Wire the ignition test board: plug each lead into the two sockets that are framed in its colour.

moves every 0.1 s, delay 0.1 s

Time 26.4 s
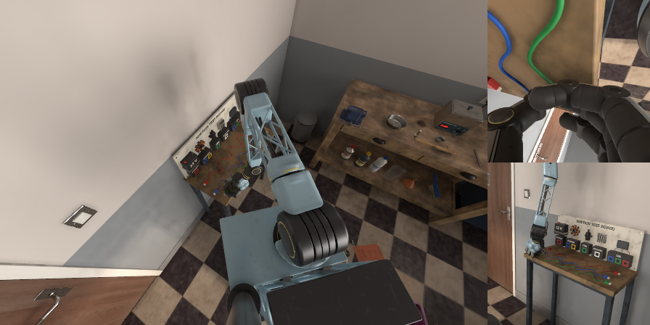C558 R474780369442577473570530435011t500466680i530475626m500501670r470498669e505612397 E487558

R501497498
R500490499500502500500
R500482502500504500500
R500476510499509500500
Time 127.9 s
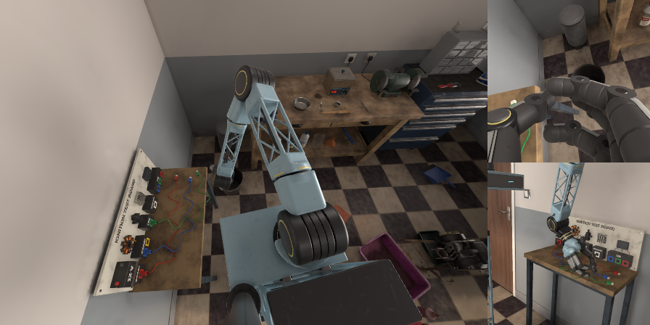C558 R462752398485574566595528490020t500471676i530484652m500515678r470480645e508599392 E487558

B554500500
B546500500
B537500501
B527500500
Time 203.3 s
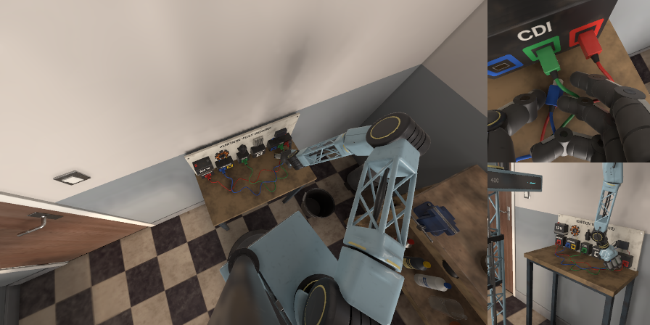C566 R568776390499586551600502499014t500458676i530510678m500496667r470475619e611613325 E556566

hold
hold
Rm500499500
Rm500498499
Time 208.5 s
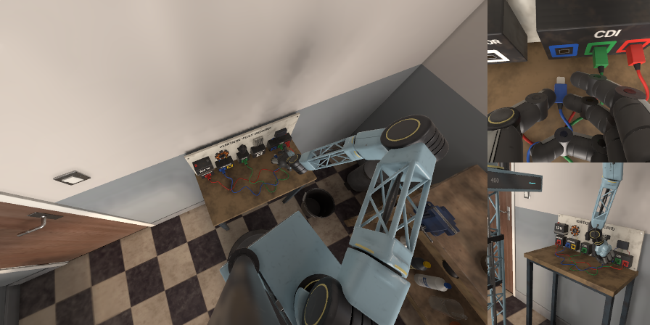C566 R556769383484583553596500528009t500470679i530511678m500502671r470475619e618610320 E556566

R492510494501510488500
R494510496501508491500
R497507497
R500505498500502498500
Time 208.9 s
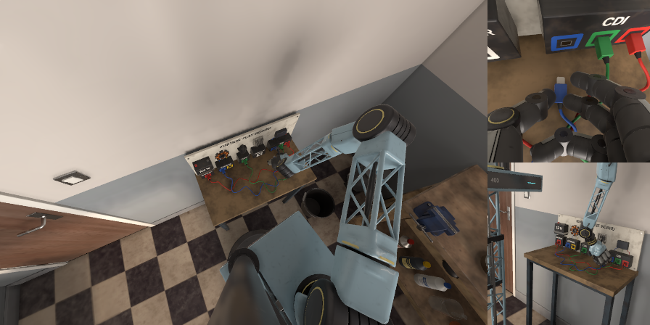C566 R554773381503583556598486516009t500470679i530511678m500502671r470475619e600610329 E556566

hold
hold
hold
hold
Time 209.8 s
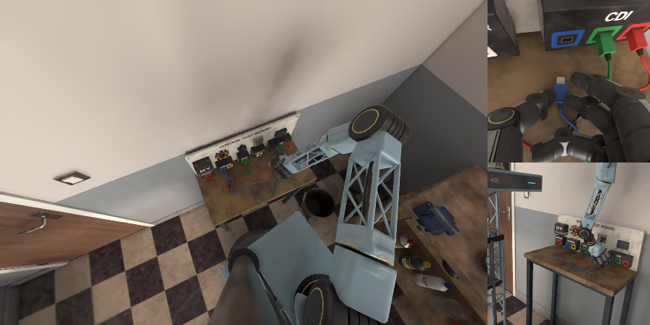C566 R554774381504583556598485515009t500470679i530511678m500502671r470475619e597611331 E556566

R501500500m500485490
Rm500483490
Rm500483490
hold
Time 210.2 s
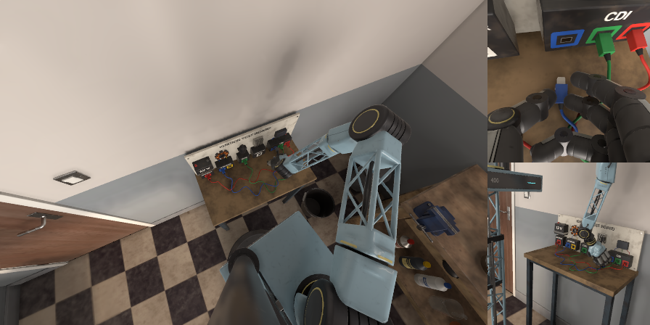C566 R554774381504583556598485515009t500471679i530511678m500503671r470475619e598611330 E556566

Rt500492500m500487495
R500500499500500499500t500477499m500490498
Rt500477499m500491500
Rt500477498m500497502
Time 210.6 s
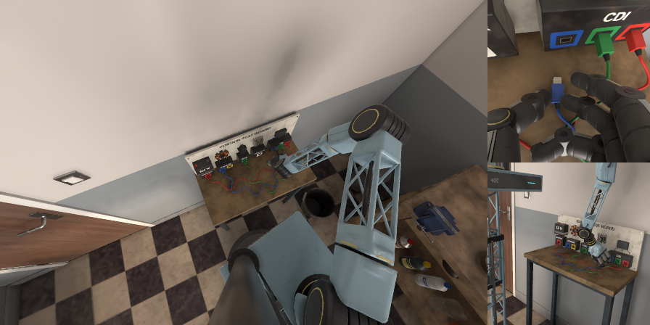C566 R554774381504583556598485515012t500461678i530511678m500497670r470475619e597611330 E556566

R500501500t500476496m500506505
Rt500476496m500509503
Rt500479496
R499501500t500487498
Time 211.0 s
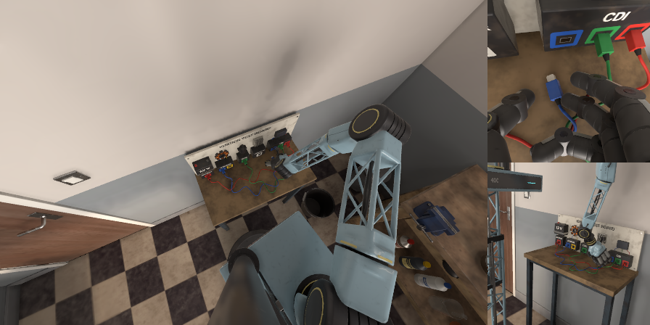C566 R554774381504583556598485515040t500437675i530511678m500501674r470475619e597611330 E556566

Rt500492499
Rt500492498
hold
Rt500493498
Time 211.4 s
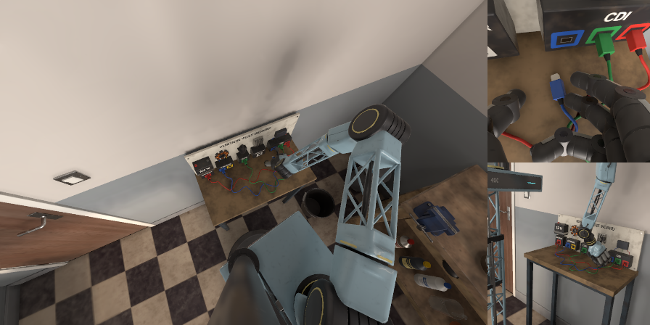C566 R554774381504583556598485515053t500427673i530511678m500503674r470475619e597611330 E556566

Rt500492497
Rt500491497
R501498500500499500500t500491497
R502496501500497501500
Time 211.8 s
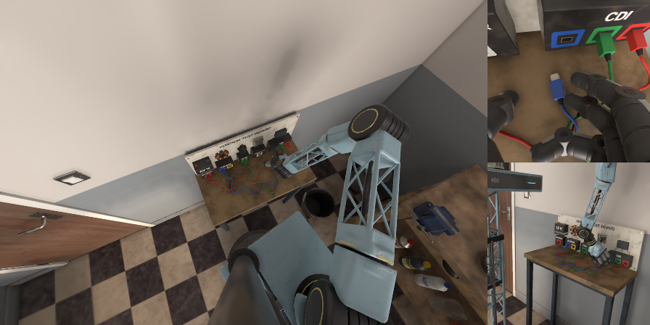C566 R554774381504583556598485515061t500419670i530511678m500503674r470475619e597611330 E556566

R504495502499493503500
R505494503499489505500t500498499
R507495505498484507500
R508498505498480508500
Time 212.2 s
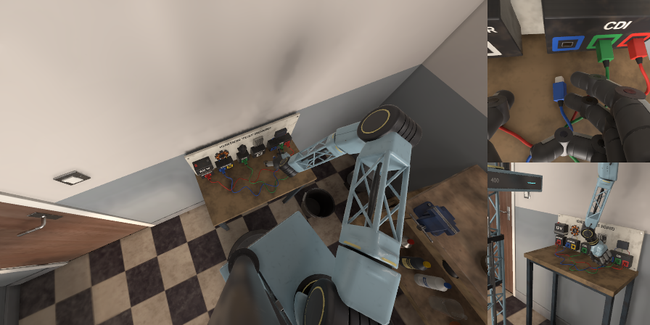C566 R555772382494584555596489526066t500414669i530511678m500503674r470475619e602609328 E556566

R508500505498478509500
R507500505498479509500
R506499504498483508500
R504499503499488505500
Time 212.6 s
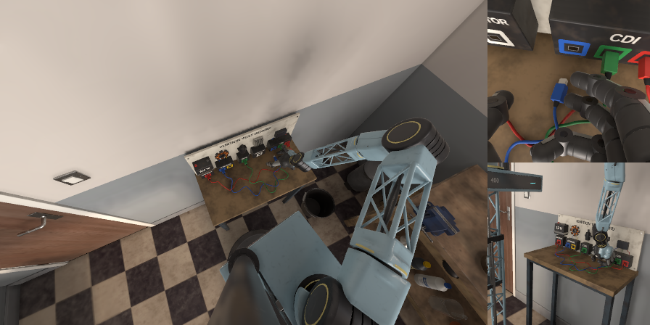C566 R557771384471583547585500552066t500414669i530511678m500503674r470475619e620612319 E556566

R502500501500494503500
hold
hold
hold
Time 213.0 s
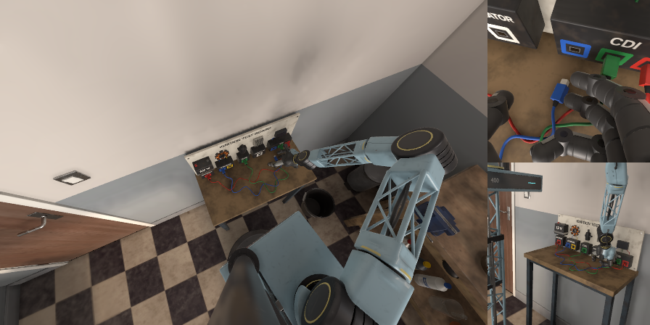C566 R558771384465583544581504559066t500414669i530511678m500503674r470475619e628616314 E556566

hold
hold
hold
R499500499
hold
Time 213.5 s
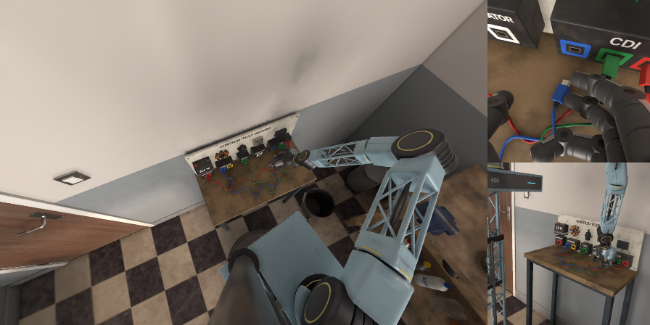C566 R558771384464582544581504559066t500414669i530511678m500503674r470475619e628616313 E556566

hold
hold
R500499500t500523506m500494495
Rt500528507
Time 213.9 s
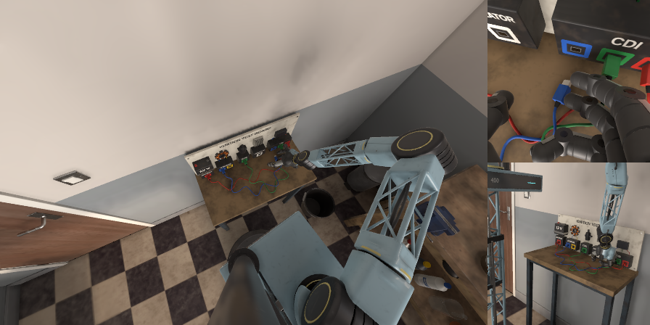C566 R558772384464582544581504559066t500414669i530511678m500503674r470475619e628616313 E556566

Rt500528506m500494495
Rm500497496
R500500500t500509501
hold
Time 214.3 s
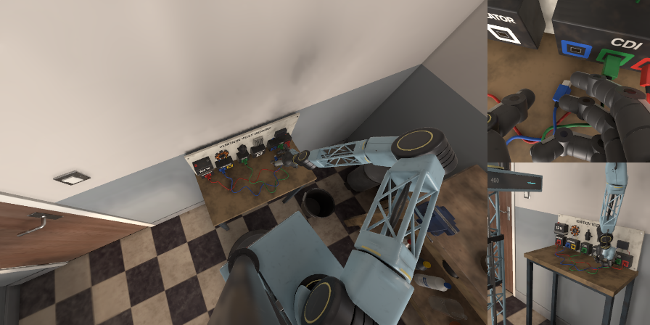C566 R558771384464582544581504559031t500442675i530511678m500497668r470475619e628616313 E556566

hold
hold
Rt500501500
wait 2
R501500499500503500500
R502500498500507500500
R503499497500513500500
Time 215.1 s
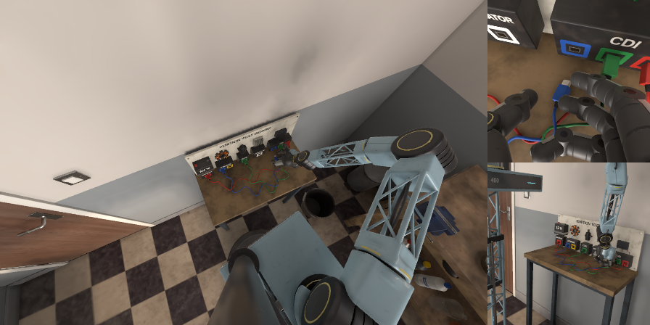C566 R558772384465582545582504557028t500444676i530511678m500496667r470475619e628616314 E556566

R504499496500518499500
R504501497500519499500
R503503498501517499500
R502505501501511499500
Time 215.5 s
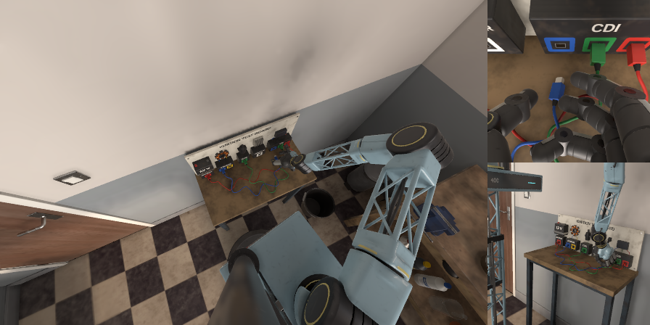C566 R560772383477583552593503536028t500445676i530511678m500496667r470475619e624614316 E556566

R501507503500506499500
R500508504
R499508503
R500506502
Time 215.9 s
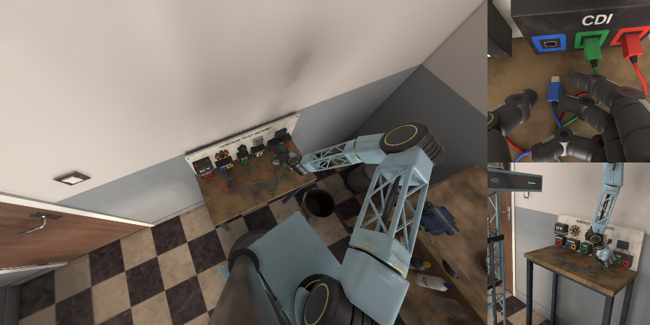C566 R560774384482582554596502528028t500445676i530510678m500496667r470475619e621616319 E556566

R500505501
hold
hold
hold
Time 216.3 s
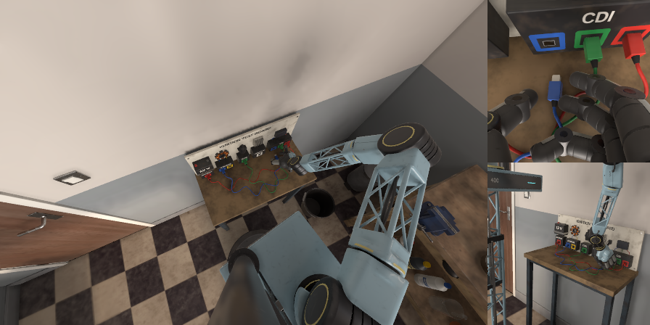C566 R560776385482582554596502528028t500445676i530510677m500496667r470475619e620617319 E556566

Ri500491494r500500506
Ri500489493
hold
Ri500491493
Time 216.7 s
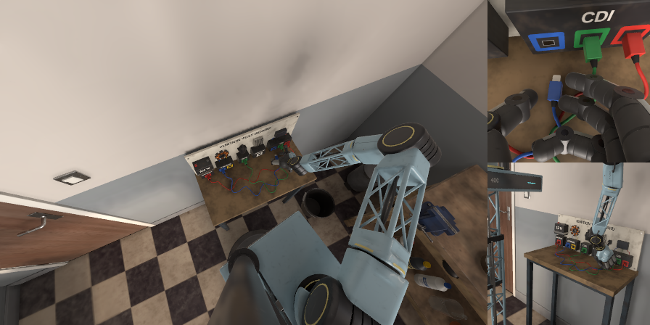C566 R560776385482582554596502528028t500445676i530503673m500496667r470475624e620618319 E556566

Ri500493494
Ri500494494
Ri500497497
hold
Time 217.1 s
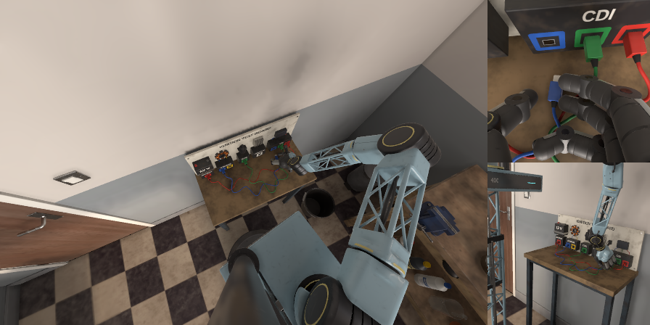C566 R560776385482582554596502528028t500445676i530495666m500496667r470475625e620618319 E556566

Rm500499501
hold
Rm500499501
hold
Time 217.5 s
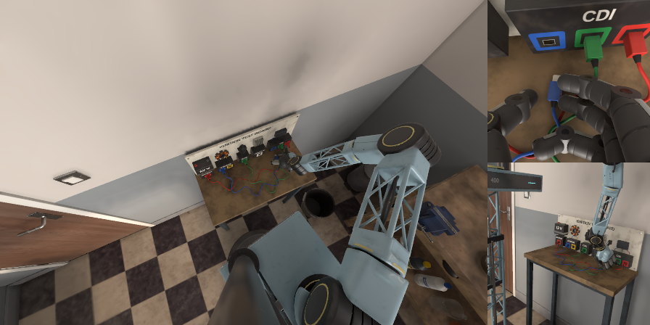C566 R560776385482583554596502528028t500445676i530495665m500496668r470475625e620618319 E556566

hold
R501500501500500501500m500500499
R501501501501500503500m500501498
R502503502501499506500
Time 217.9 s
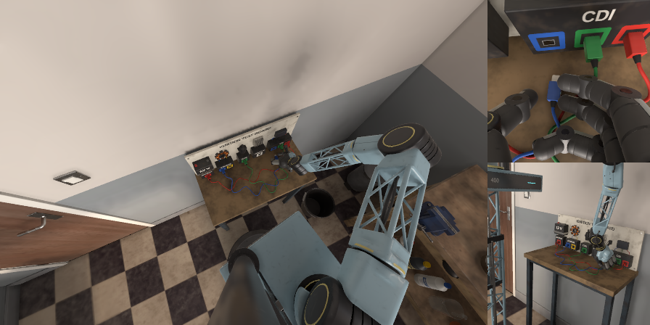C566 R560776385481582553596503528027t500445676i530495665m500495667r470475625e621618319 E556566

R502504503501499508500m500501500
R502504503501499507500
R501503502501499506500m500500501
Ri500501501
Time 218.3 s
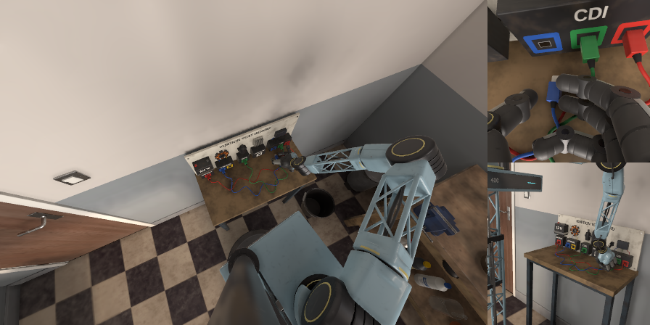C566 R560777386474580554595511530028t500445676i530493664m500497667r470475625e629624313 E556566

hold
hold
hold
hold
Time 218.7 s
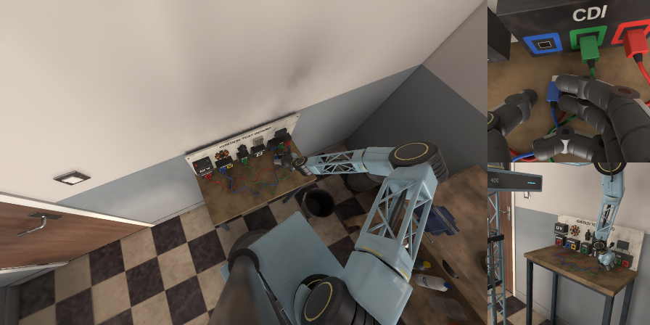C566 R561777386472579555594513530028t500445676i530493664m500496667r470475625e632627310 E556566

Rt500513500
Rt500519500
hold
hold
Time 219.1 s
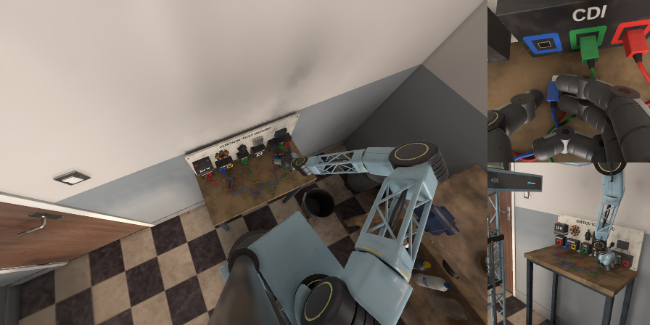C566 R561777386472579555594513530017t500456676i530493664m500496667r470475625e633627310 E556566

R500501500t500507500
Rt500509499m500498499
Rt500512499m500496499
Rt500513498m500494498
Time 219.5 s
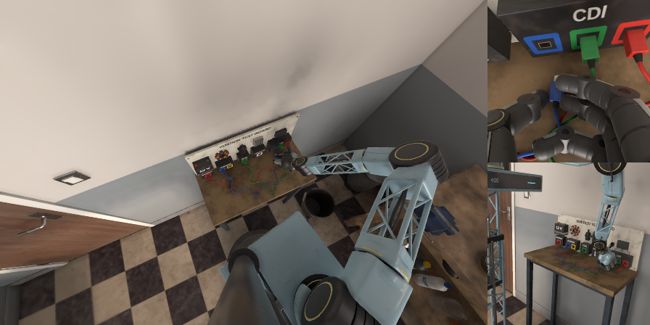C566 R560777386472579555594513530013t500462676i530493664m500498668r470475625e633627310 E556566

Rt500513498m500492497
Rt500513497m500489494
hold
hold
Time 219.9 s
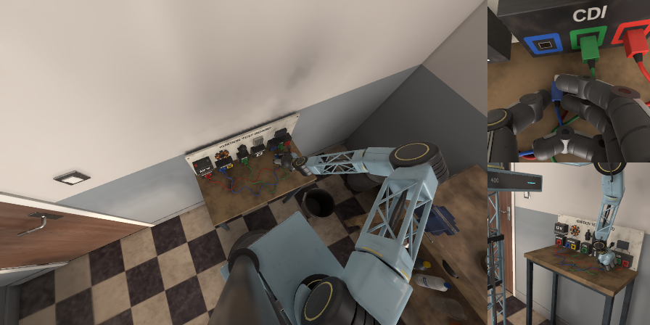C566 R560777386471579555594514530012t500464676i530493665m500499669r470475625e633627310 E556566

R501500500
R501499499
R500496499
R500492498500499501500
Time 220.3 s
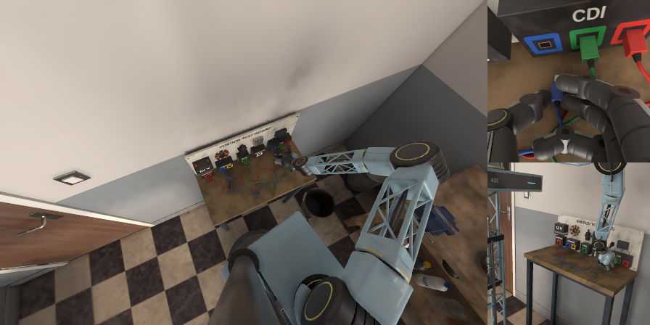C566 R561777386472579555594513530011t500464676i530493665m500499669r470475625e633627310 E556566

R500489498501498502500
R500487498503496503500
R499486499504495504500
R499486501505494505500
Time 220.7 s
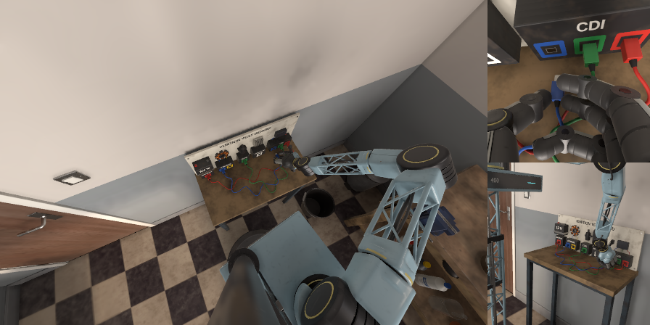C566 R560772385467577555593515534011t500464676i530494665m500499669r470475625e636626306 E556566

R499488504504495504500
R498491506503497503500
R497494506502498502500
R498497503
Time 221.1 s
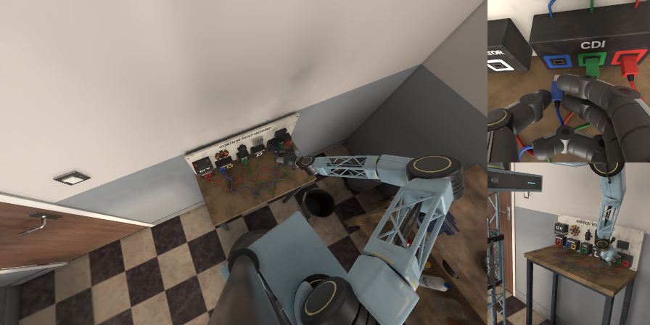C566 R559768387461572557590518540011t500464676i530494665m500499669r470475625e643629300 E556566

R500498502
hold
R499500500
hold
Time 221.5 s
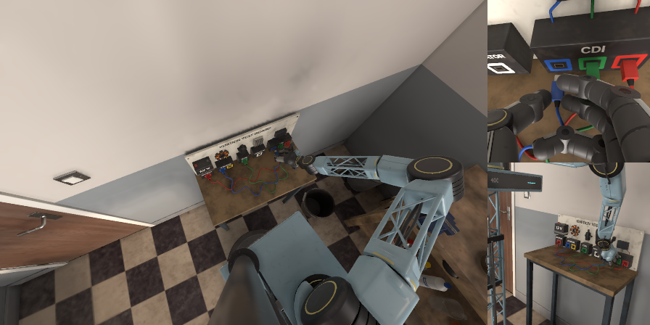C566 R559767388460572557590518540011t500464676i530494665m500499669r470475625e644630299 E556566

hold
R499500500500501499500
R498499502500502497500
R495499503500503495500
R494499504500504494500
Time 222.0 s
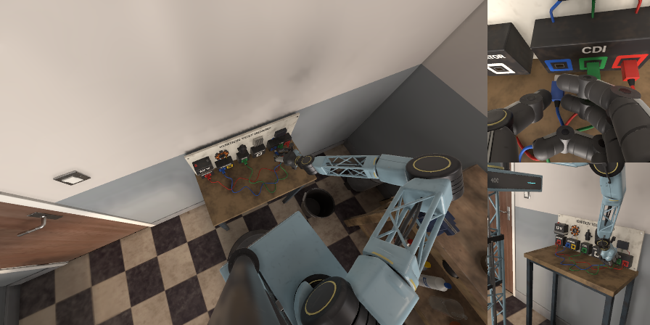C566 R559767388462572557590517539011t500464676i530494665m500499669r470475625e642628301 E556566

R495499504499503495500
R497498505500502496500
R498499503500501498500
R498500501
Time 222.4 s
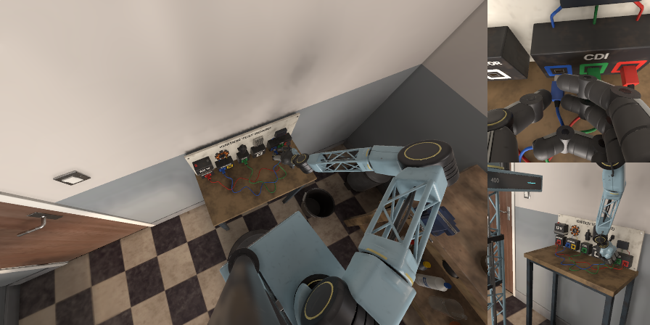C566 R557767390469575559593511536011t500464676i530494665m500499669r470475625e635622308 E556566

R499500501
hold
hold
hold
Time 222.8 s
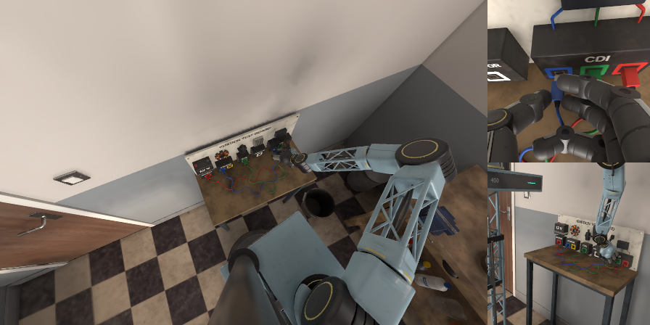C566 R557767390470575559593510535011t500464676i530494665m500499669r470475625e633622309 E556566

R500499500
R500499501
R500499502
R500500503
R499500503
R499500502
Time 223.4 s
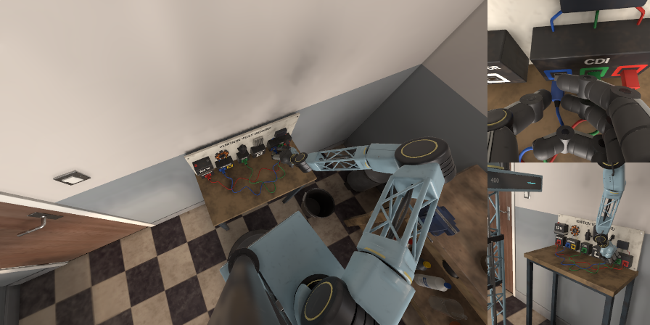C566 R556767391470575559593510535011t500464676i530494665m500499669r470475625e633622310 E556566

R499499502
R499499503
hold
R499500504
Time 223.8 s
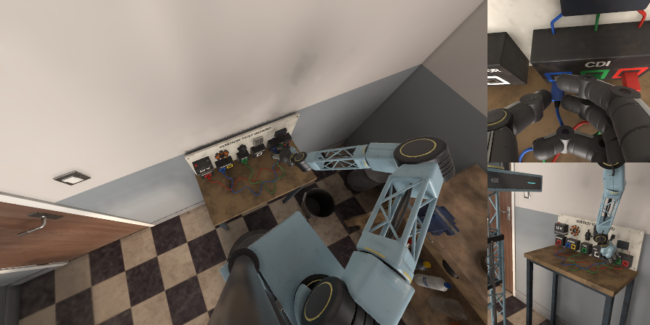C566 R556767392469575559593510535011t500464676i530494665m500499669r470475625e632622310 E556566

R499500504t500498499m500494496
R498500505t500497498m500492494
R498500505t500497498m500490493
R497500504t500501498m500490493
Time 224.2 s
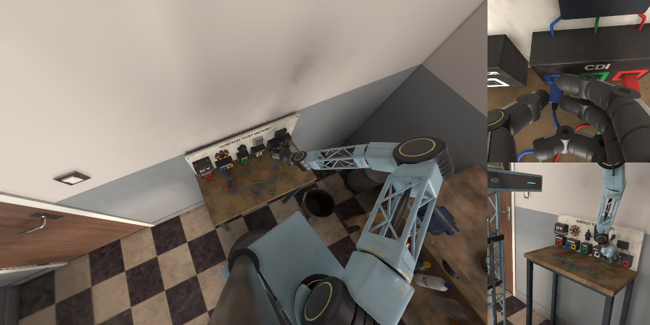C566 R556767393469575559593510535013t500460676i530494665m500496666r470475625e632622311 E556566

R498500503t500506499m500492496
R498500503t500512499m500495499
hold
Rm500504504
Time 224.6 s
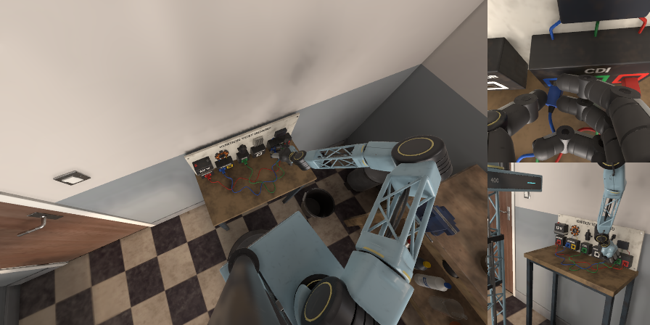C566 R555767394470575559593510535012t500459675i530494665m500495666r470475625e631622311 E556566

Ri500501501m500504504
Rm500504503
Rm500500501
Rm500496497
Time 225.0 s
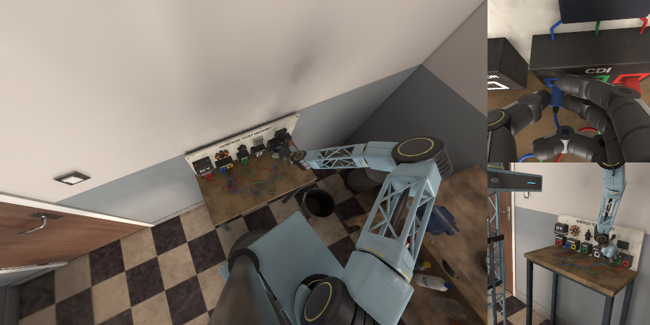C566 R555767394469575559593510535013t500464675i530494665m500501670r470475625e631622311 E556566

Rm500491494
Rt500515500i500491491m500488491r500502508
Rm500485490r500502509
Rm500484489r500502508
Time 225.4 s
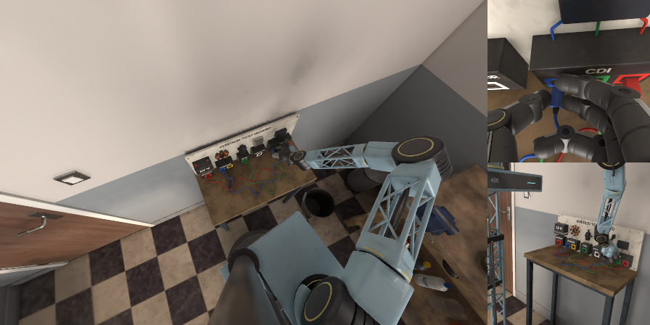C566 R555767394469575559593510535011t500464677i530490661m500499668r470475629e631622311 E556566

Rr500502505
Rt500515498m500485491r500501504
Ri500499500
hold
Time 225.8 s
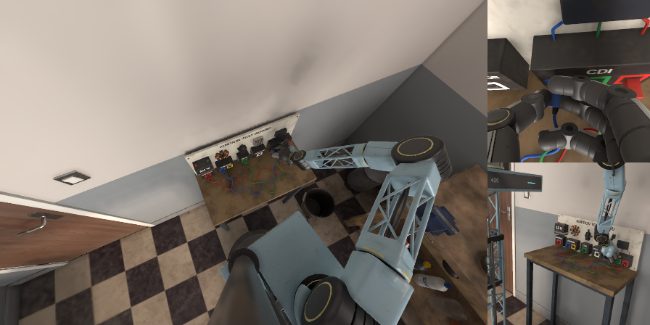C566 R555767394469575559593510536011t500464678i530486656m500499668r470477636e631622311 E556566

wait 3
R500500502
hold
R499500502
hold
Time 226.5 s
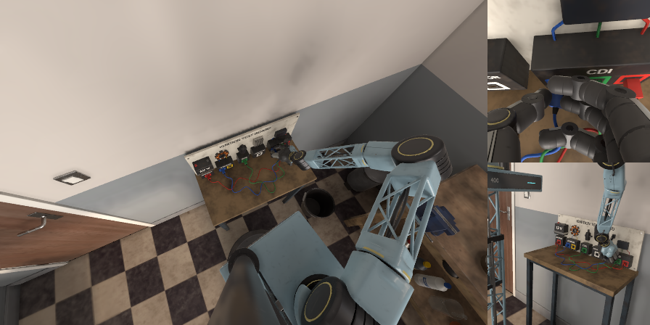C566 R555766394469575559593510536011t500465679i530485657m500499668r470477637e631622311 E556566

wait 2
R500500503500500500500
R500500503500499500500
R500500503500498500500
R500501503500497500500
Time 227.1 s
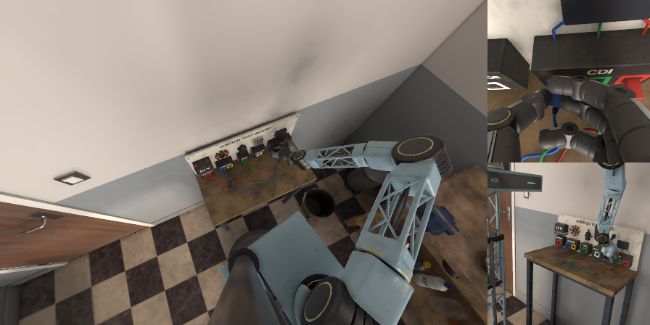C566 R555766394469575558593510536011t500465679i530485657m500499668r470477637e631622312 E556566

R500501503500497500500
R501500503500497500500
R501500503500497500500
R500500503500497500500
